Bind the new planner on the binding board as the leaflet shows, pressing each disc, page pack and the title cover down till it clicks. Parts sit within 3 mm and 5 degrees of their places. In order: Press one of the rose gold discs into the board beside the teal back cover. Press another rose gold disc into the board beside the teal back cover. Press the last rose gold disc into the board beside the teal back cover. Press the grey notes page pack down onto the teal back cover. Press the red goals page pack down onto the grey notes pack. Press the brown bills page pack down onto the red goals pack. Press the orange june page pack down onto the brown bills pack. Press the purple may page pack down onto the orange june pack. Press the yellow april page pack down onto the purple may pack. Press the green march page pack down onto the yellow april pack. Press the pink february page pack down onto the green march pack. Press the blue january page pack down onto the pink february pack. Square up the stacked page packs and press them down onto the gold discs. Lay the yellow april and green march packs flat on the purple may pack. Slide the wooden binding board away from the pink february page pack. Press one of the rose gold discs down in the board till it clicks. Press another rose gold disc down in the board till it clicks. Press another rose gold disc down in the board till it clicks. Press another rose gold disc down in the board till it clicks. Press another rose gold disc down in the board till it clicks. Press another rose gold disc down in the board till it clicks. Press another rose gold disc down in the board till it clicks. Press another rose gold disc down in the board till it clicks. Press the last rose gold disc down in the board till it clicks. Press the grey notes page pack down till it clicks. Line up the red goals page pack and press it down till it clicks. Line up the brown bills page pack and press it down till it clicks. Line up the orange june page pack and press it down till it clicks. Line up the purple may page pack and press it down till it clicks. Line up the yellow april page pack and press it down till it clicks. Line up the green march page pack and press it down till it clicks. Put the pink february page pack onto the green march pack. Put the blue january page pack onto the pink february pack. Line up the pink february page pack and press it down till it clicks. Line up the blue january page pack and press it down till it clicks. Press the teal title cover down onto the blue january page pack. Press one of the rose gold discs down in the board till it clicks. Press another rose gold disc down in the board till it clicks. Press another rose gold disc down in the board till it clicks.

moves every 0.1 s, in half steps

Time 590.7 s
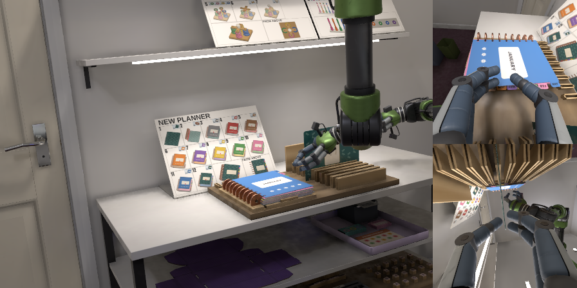C512 R633585680414521453548498412007t500487645i512512646m488511646e685553606 L562600630420552472468502595018t500518646i512483647m488483646e588555545

L536558519477470474500
L525556512484478482500
L511544505
L496534500
L490530498
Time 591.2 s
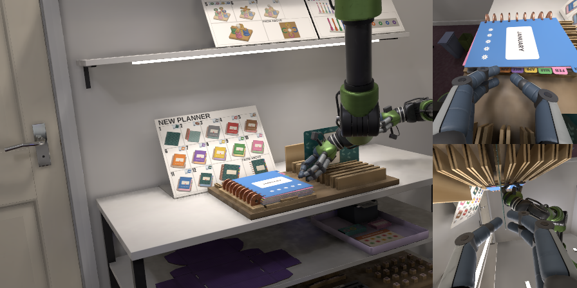C512 R633585680414521453548498412007t500487645i512512646m488511646e685553606 L566611632429556457457514589018t500518646i512483647m488483646e592552560

L490524498
L492516498
L494508499
hold
hold
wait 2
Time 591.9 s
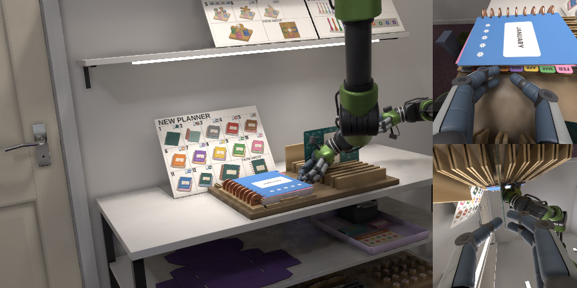C512 R633585680414521453548499412007t500487645i512512646m488511646e685553606 L565614632429557458458514590018t500518646i512483647m488483646e592552561

hold
L495504497
L489508495501500498500
L487510494
L488508492
L490504493
